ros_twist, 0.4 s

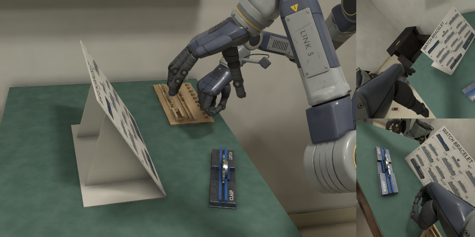R 453 -106 87, 3 -3 -100, 66 75 0, 0, tips 18 39 106, 20 51 108, 6 44 68, -10 41 61, -21 40 55. L 437 321 342, 0 0 -100, -100 0 0, 96, tips 15 12 123, 21 -106 124, 4 -106 125, -13 -107 122, -28 -104 102. Base. Camera 370 1132 676, 13 -89 -44, -99 -16 3

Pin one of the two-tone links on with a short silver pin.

right_twist: {linear: {x: -0.058, y: 0.232, z: 0.005}, angular: {x: 0.00, y: 0.02, z: -0.39}}
right_gripper: {position: 0.000}
right_thumb: {thumb_x: 0.000, thumb_y: 0.000, thumb_z: 0.000}
right_index: {index_x: 0.000, index_y: 0.000, index_z: 0.000}
right_middle: {middle_x: 0.000, middle_y: 0.000, middle_z: 0.000}
right_ring: {ring_x: 0.000, ring_y: 0.000, ring_z: 0.000}
right_little: {little_x: 0.000, little_y: 0.000, little_z: 0.000}
left_twist: {linear: {x: 0.000, y: 0.001, z: 0.000}, angular: {x: 0.00, y: 0.00, z: 0.00}}
left_gripper: {position: 0.096}
left_thumb: {thumb_x: 0.000, thumb_y: 0.000, thumb_z: 0.000}
left_index: {index_x: 0.000, index_y: 0.000, index_z: 0.000}
left_middle: {middle_x: 0.000, middle_y: 0.000, middle_z: 0.000}
left_ring: {ring_x: 0.000, ring_y: 0.000, ring_z: 0.000}
left_little: {little_x: 0.000, little_y: 0.000, little_z: 0.000}
cmd_vel: {linear: {x: 0.000, y: 0.000}, angular: {z: 0.000}}
